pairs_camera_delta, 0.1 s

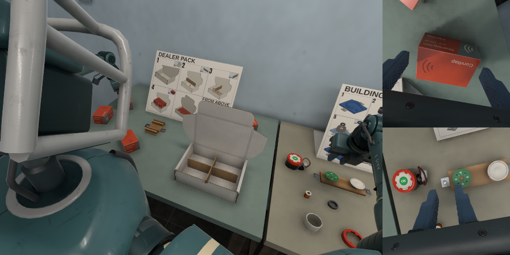R 472 102 663, 12 46 88, 93 27 -27, 25. L -346 -151 1039, 13 72 68, -39 -59 70, 105. Base. Camera 1387, 4 -77 -63

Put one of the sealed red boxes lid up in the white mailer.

R: position x=+0 y=+0 z=+0 | L: position x=+0 y=+0 z=+0 grip=-26 | base forward=+0 left=+0 turn_left=+0.0
